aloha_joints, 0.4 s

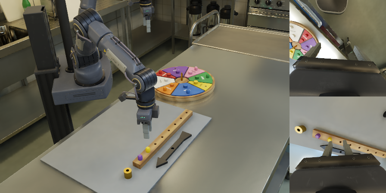R joints 74 30 17 72 -20 63 -33, 272 -678 942, 0 1 -100, 36 93 0, 35. L joints -28 19 -5 99 -18 70 30, 413 113 1078, 0 0 -100, 0 100 0, 110. Torso joints 537. Base. Camera 147 -1597 1666, 11 85 -52, 98 -17 -6
[-0.491, 0.334, -0.094, 1.735, -0.309, 1.230, 0.527, 1.00, 1.291, 0.518, 0.293, 1.256, -0.349, 1.099, -0.568, 0.32, 0.537, 0.000, 0.000, 0.000]

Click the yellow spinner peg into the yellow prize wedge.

[-0.490, 0.334, -0.094, 1.736, -0.309, 1.230, 0.526, 1.00, 1.312, 0.621, 0.279, 1.124, -0.350, 1.114, -0.628, 0.32, 0.537, 0.000, 0.000, 0.000]
